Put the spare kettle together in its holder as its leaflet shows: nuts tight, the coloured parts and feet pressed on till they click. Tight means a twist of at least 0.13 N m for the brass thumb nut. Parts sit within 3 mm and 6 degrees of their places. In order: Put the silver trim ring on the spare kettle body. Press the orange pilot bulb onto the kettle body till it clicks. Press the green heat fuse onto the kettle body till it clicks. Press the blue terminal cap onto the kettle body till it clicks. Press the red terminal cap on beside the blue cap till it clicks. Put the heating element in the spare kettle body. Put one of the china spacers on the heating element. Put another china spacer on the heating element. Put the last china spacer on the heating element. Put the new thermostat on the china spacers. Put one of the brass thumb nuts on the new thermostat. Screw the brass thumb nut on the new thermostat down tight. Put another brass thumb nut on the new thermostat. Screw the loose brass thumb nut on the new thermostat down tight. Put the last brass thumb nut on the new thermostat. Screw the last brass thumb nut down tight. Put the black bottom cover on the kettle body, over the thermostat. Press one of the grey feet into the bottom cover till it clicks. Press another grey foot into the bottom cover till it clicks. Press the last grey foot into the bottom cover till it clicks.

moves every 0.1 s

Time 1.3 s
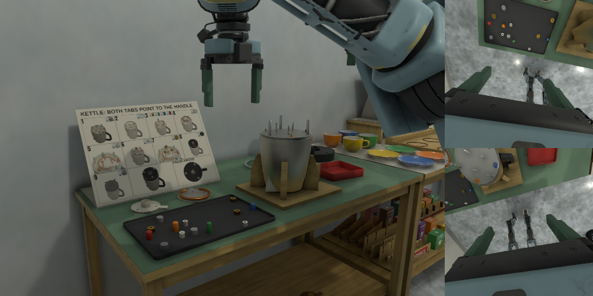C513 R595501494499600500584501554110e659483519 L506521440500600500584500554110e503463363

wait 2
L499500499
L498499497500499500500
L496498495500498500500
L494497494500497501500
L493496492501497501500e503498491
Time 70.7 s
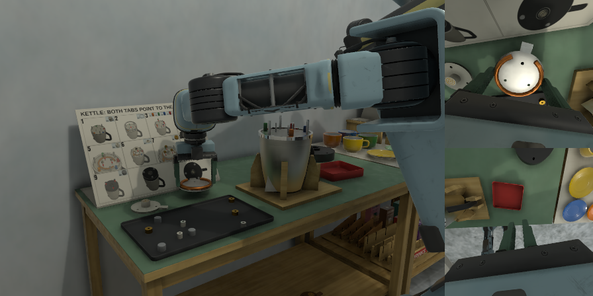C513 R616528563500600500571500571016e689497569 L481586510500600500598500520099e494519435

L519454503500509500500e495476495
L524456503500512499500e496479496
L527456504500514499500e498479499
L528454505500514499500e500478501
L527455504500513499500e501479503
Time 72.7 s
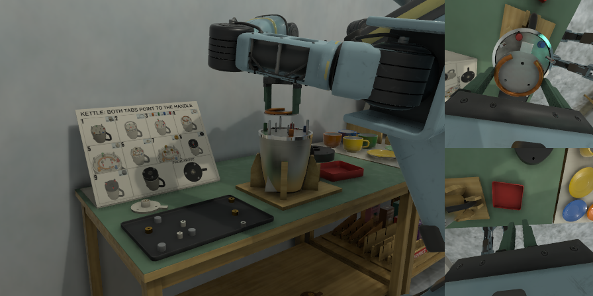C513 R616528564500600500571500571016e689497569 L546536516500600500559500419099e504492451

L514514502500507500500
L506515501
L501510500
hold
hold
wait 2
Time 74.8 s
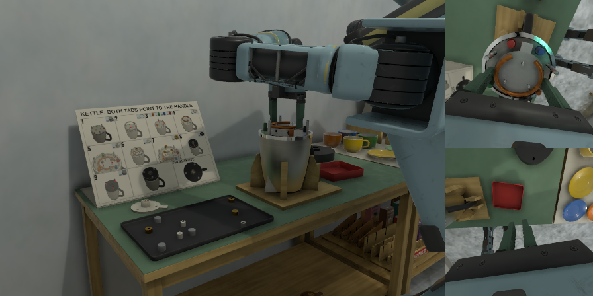C513 R616528564500600500571500571016e689497569 L549546516500600500556500417099e504498453

L500505500
L500505500
L500505500
L500505499
L500505499
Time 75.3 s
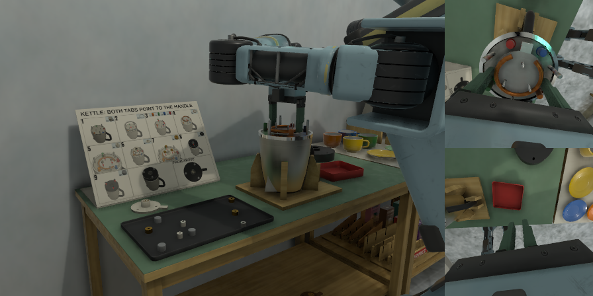C513 R616528564500600500571500571016e689497569 L549549516500600500556500417099e504500453

L500506500
L500506500
L500506500
L500500500
hold
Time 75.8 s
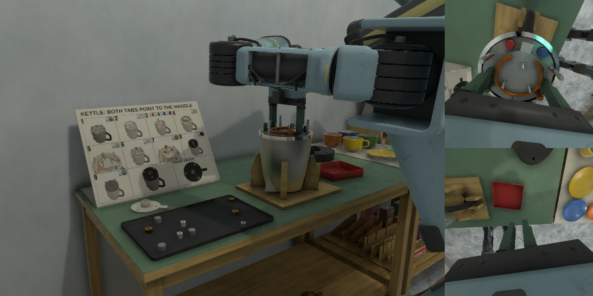C513 R616528563500600500571500571016e689497569 L549550516500600500556500417099e504501452

hold
hold
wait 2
L500500500500500500514
L500500500500501500507
hold
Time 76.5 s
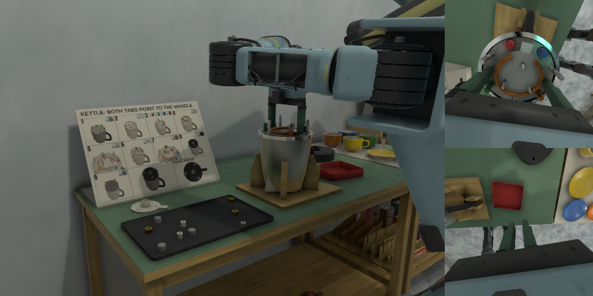C513 R616528564500600500571500571016e689497569 L549550516500600500555500417106e504501453

hold
hold
hold
L500490500
L500478499500499500500
L499466497500497500500
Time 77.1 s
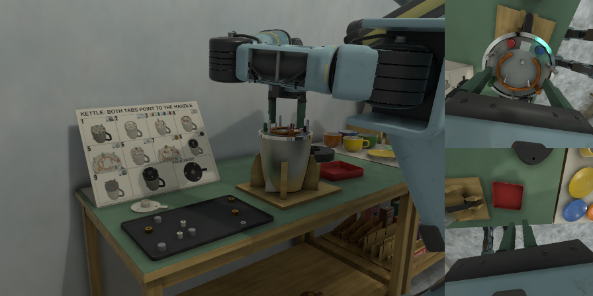C513 R616528564500600500571500571016e689497569 L549544516500600500556500417106e504498453

L496462493500494500500
L491473485500489500500
L487489478499484500460e488490479
L485499475499481500460
L486502475500481500460
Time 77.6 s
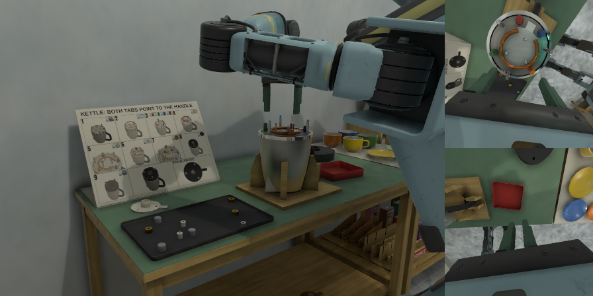C513 R616528563500600500571500571016e689497569 L543535506500600500576500435082e499492444

L487505476500482500460
L486507476499482500460
L486510475499481499469
L486514475500481500500
L486518475500482500500
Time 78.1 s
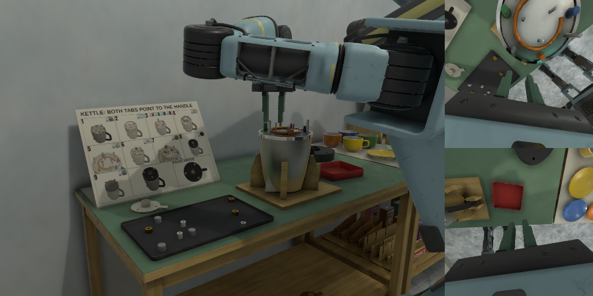C513 R616528563500600500571500571016e689497569 L535540493500600501594501465029e492495430

L486521475499482500500
L486524475499482500500
L486526475499482500500e493510470
L486528475499481500500
L486528475500481500500
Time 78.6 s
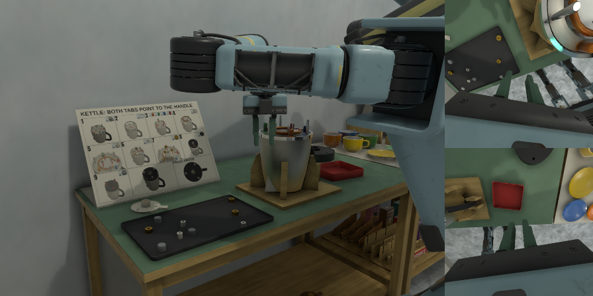C513 R616528564500600500571500571016e689497569 L527554479500600500600500499029e488501414

L486528474500482500500
L486528474500482501500
L486528475499482501500
L486528475499482500500
L486528475500481500500
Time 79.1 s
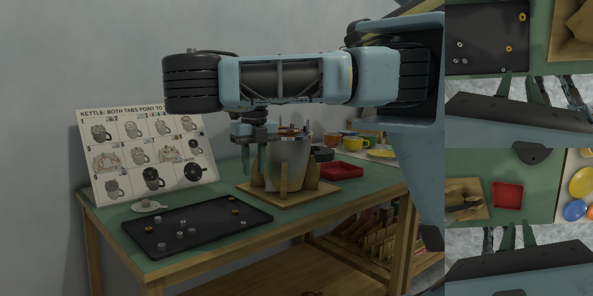C513 R616528564500600500571500571016e689497569 L519569466500600500594500533029e487509397

L487528474500482500500
L487528476500483500500
L488528479500485500500e505505477
L493526486499490501500e503506487
L497520494500495501500e502507496
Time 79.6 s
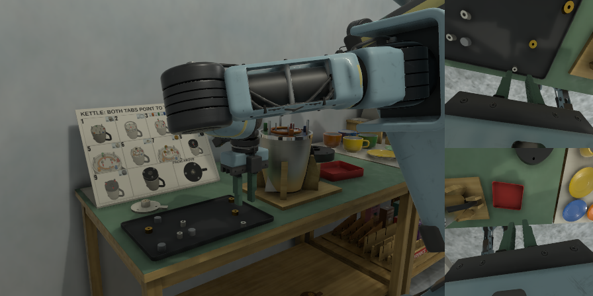C513 R616528563500600500571500571016e689497569 L513583456500600500583500556029e490514384

L499511498
L499504499500500500500
hold
hold
hold
L498507498
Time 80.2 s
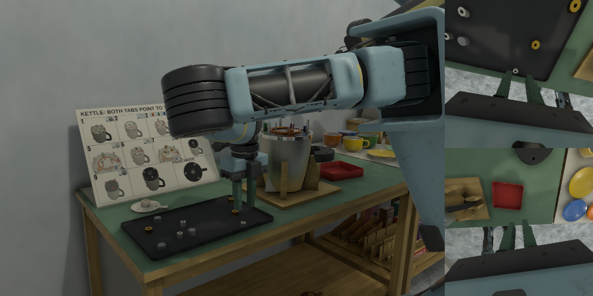C513 R616528564500600500571500571016e689497569 L513586456500600500582500557029e490515383

L496514497
L496517496
L498517498
L499516499
L500513500
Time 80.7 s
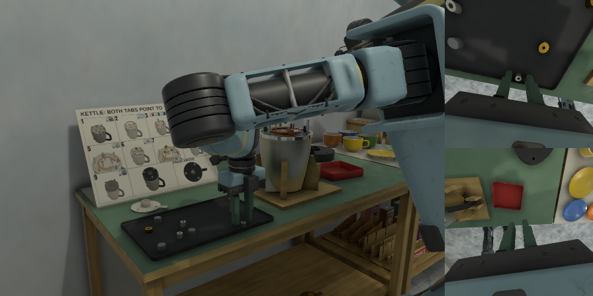C513 R616528563500600500571500571016e689497569 L512594455500600500582500557029e491518383

L500508500
hold
hold
L500499500500500500479
hold
L500500500
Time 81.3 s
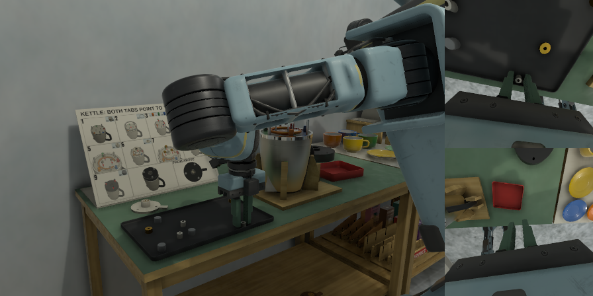C513 R616528564500600500571500571016e689497569 L512596455500600500582500557015e491519383

hold
hold
hold
L500490500500500500496
L501479502
L504468507500502500500
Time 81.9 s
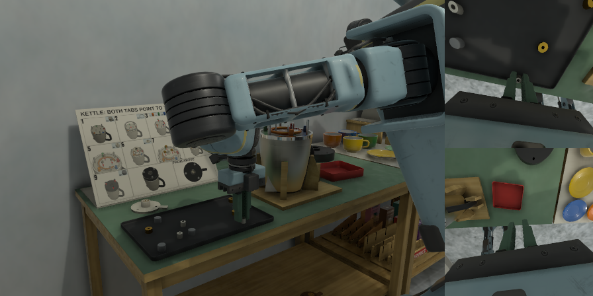C513 R616528563500600500571500571016e689497569 L512592455500600500582500557012e491518382

L508461514500504500500e495484512
L513459521500505500500
L517460526499507499500
L518461529500508499500
L518461530500508500500
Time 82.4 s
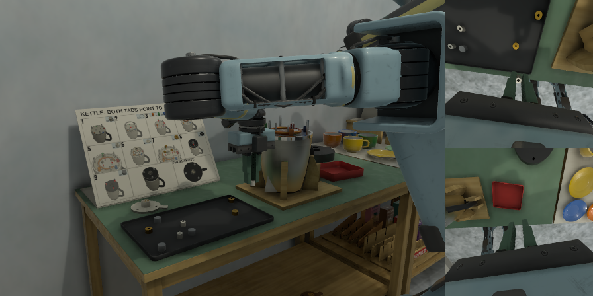C513 R616528564500600500571500571016e689497569 L519570466500600500588500547012e488510395

L518462529500507500500
L518462528500508499500e500481536
L518462528500508499500e502479535
L518461529500508500500e504479536
L518461529500507500500e507477536
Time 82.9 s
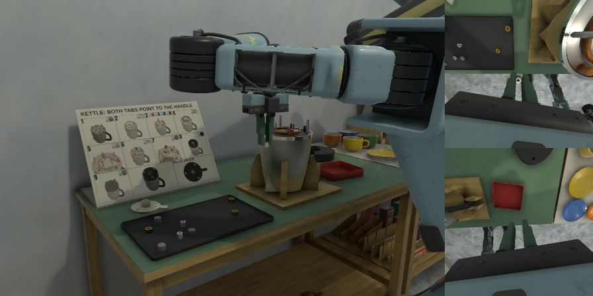C513 R616528563500600500571500571016e689497569 L529549481500600500594500534012e488500415

L518463528500507500500
L520467531501509500500
L522475534501510500500
L525485539501510500500
L526496540500511500500
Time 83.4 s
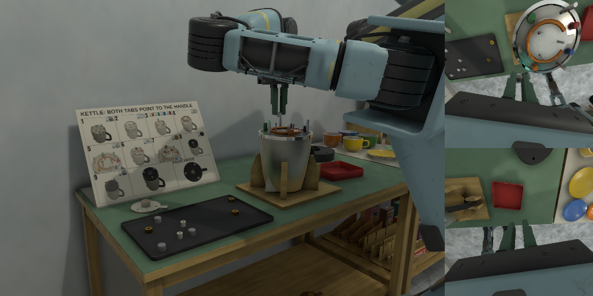C513 R616528563500600500571500571016e689497569 L541534498500600500598500518012e495491436

L523505535500510500500
L517510526501507500500e514501525
L509514515501504500500
L503515505
L501511501
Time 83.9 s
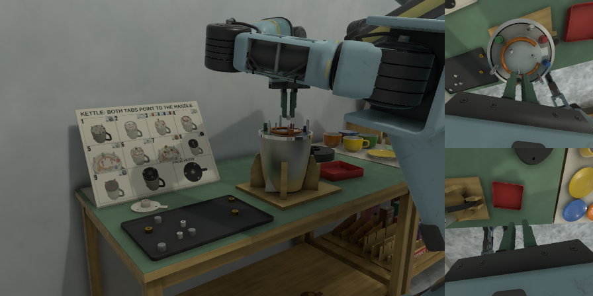C513 R616528564500600500571500571016e689497569 L549539510500600500600500506012e502493448

hold
hold
hold
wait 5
L499501500
L499502500
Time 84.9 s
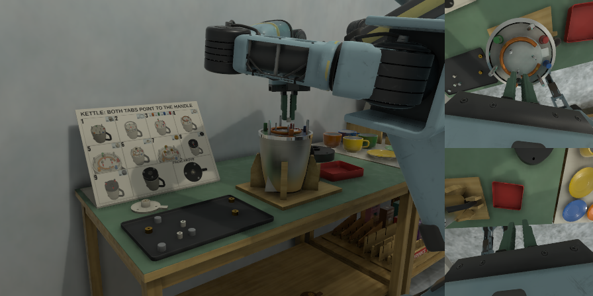C513 R616528564500600500571500571016e689497569 L549540510500600500600500506012e502494448

L500503500
L500503499
L500504499
L500505500
L500506500
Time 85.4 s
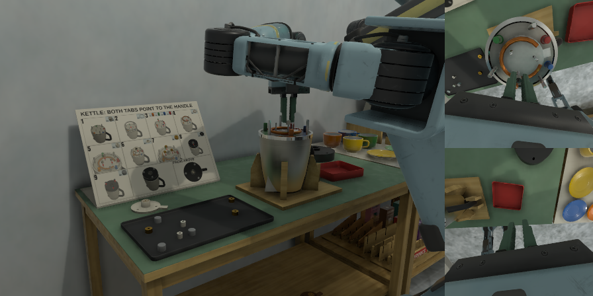C513 R616528563500600500571500571016e689497569 L549542510500600500600500506012e502495448

L500506500
L500506500
L500506500
L500506500
L500506500
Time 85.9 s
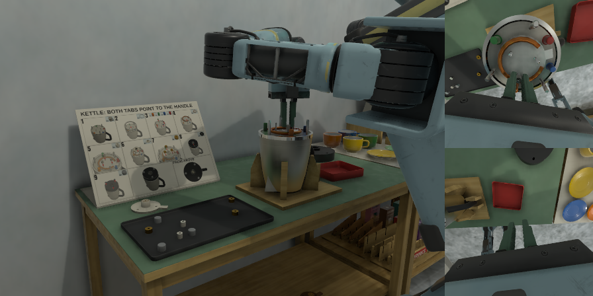C513 R616528564500600500571500571016e689497569 L549546510500600500600500506012e501497448

L500506500
L500505500
L500505500
L500506500
L500506500
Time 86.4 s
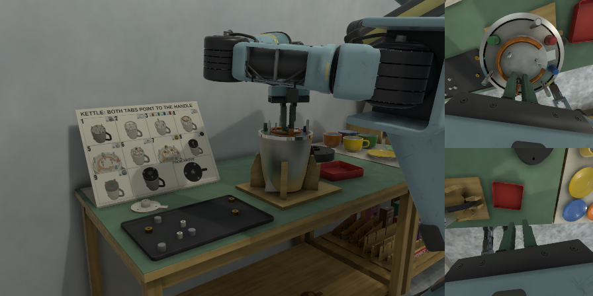C513 R616528564500600500571500571016e689497569 L549549510500600500600500506012e501498448

L500506500
L500506500
L500500500
hold
hold
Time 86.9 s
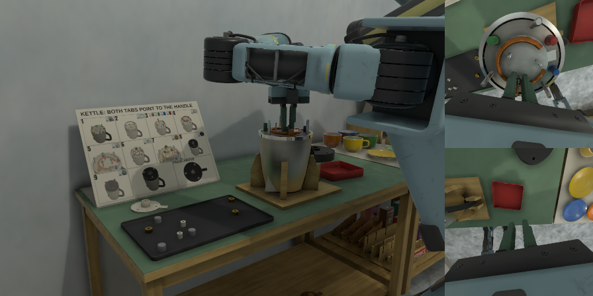C513 R616528564500600500571500571016e689497569 L549549510500600500600500506012e501499448

hold
hold
hold
L500500500500500500514
L500500500500500500505
hold
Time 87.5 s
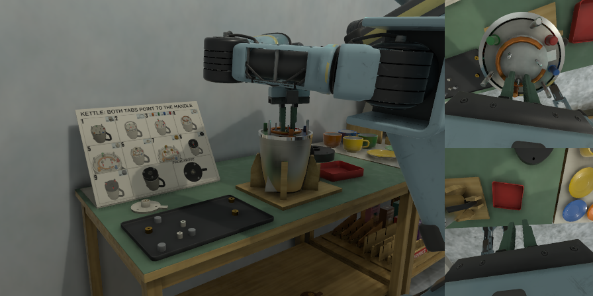C513 R616528564500600500571500571016e689497569 L549549510500600500600500506017e501499448

hold
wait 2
L500490500
L499478500
L495467497
L489464491
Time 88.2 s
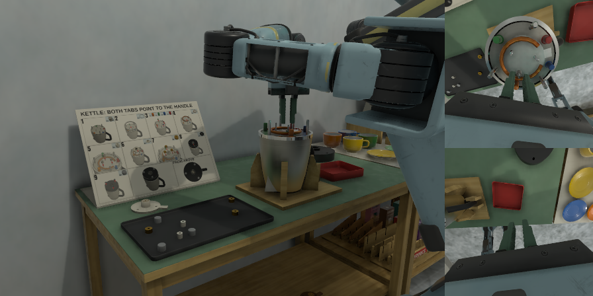C513 R616528564500600500571500571016e689497569 L548541509500600500600500506017e501495448

L476475481
L464493472500500500512e481499463
L459505469e480505458
L460510469e482507456
L462516470
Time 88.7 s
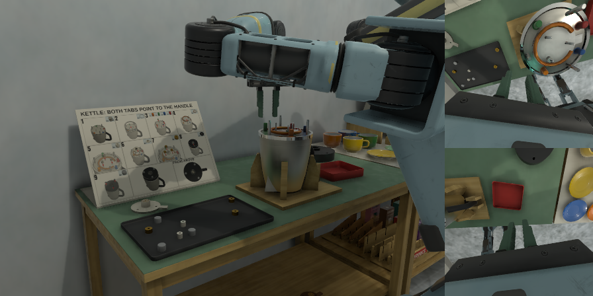C513 R616528563500600500571500571016e689497569 L530537496500600500600500507029e492494429

L463521470
L464527471
L465529473499499500500
L466530473
L467530473
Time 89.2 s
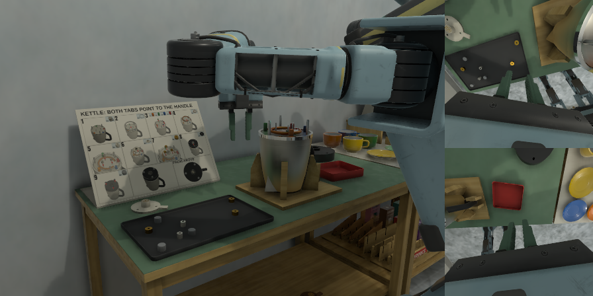C513 R616528564500600500571500571016e689497569 L510550481500600500600500507029e487503407

L467530473e500511464
L466530473e502509467
L466529474e503509469
L466530473
L466530473
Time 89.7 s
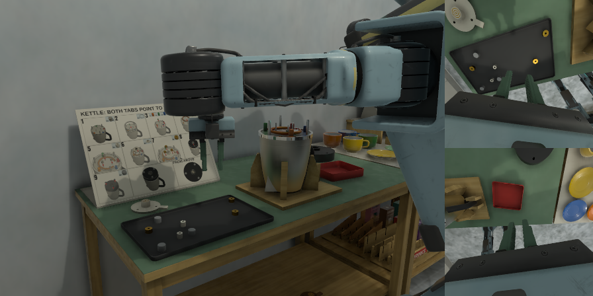C513 R616528564500600500571500571016e689497569 L492567467501600500600499507029e488509389

L467530473500499501500
L470530475
L474528479
L483524487
L492519494
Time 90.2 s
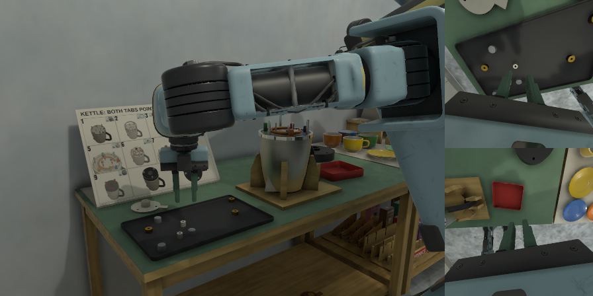C513 R616528563500600500571500571016e689497569 L477582456500600500600500508029e491514381

L498511498
hold
hold
hold
hold
L499508499
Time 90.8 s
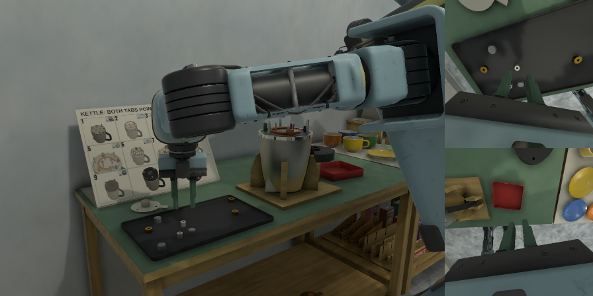C513 R616528564500600500571500571016e689497569 L477585456500600500600500508029e491515380

L498517498e500502502
L498520497
L498518499
L500517499
L500514499
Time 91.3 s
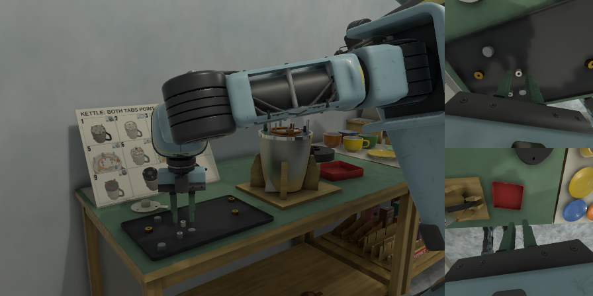C513 R616528564500600500571500571016e689497569 L476594455500600500600500508029e491517382

hold
L500503500
hold
L500500500500500500479
hold
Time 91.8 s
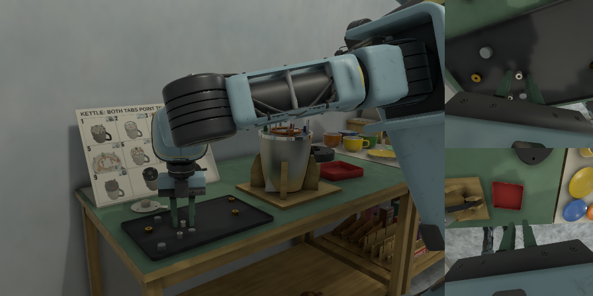C513 R616528564500600500571500571016e689497569 L476596455500600500600500508023e491518382

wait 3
L500500500500500500496
hold
hold
L500489500
L502477502
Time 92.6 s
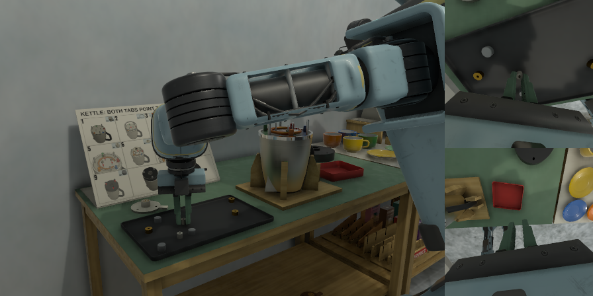C513 R616528564500600500571500571016e689497569 L476593455500600500600500508012e491518382

L509467510500496500500
L517462518500492500500
L524463525500489500500e495489515
L528466529499487500500e494490522
L530468531499487499500e494491526
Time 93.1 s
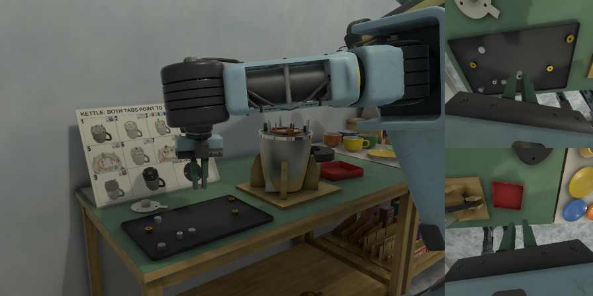C513 R616528564500600500571500571016e689497569 L487574466500600500597500526012e489512387

L531468532500487499500e495491529
L531467532500486500500e496490532
L531467532500486500500e497488534
L531468531500487500500e498487534
L530468531500487500500e500487535
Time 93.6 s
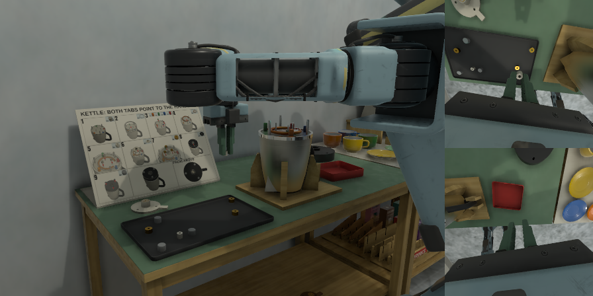C513 R616528564500600500571500571016e689497569 L503558481499600500588501547012e487506404

L531467531500486499500e503485538
L531467531500486499500
L530468531500486500500
L530469531500486500500
L532472532500486500500
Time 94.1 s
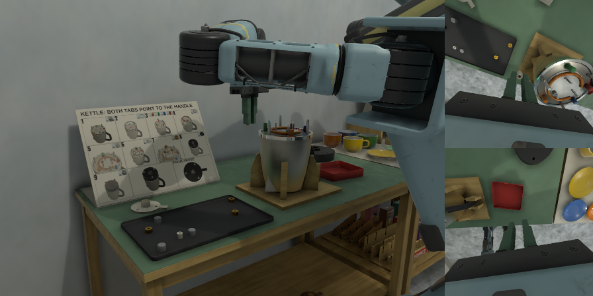C513 R616528564500600500571500571016e689497569 L520541497500600500573500569012e491498426

L534477534500485500500e517483542
L536487536500484500500e520484542
L537496537501484500500
L532504532501486500500
L526508525501488500500
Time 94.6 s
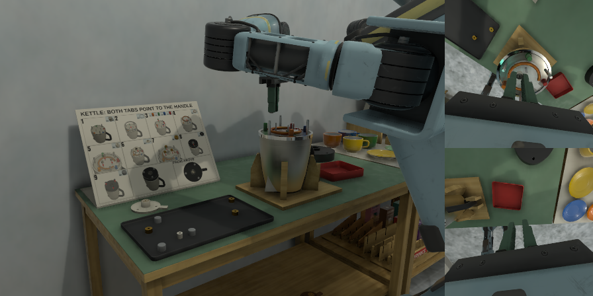C513 R616528564500600500571500571016e689497569 L539535515500600500551500586012e502492448

L515514515500493500500
L506516506
L501511501
hold
hold
hold
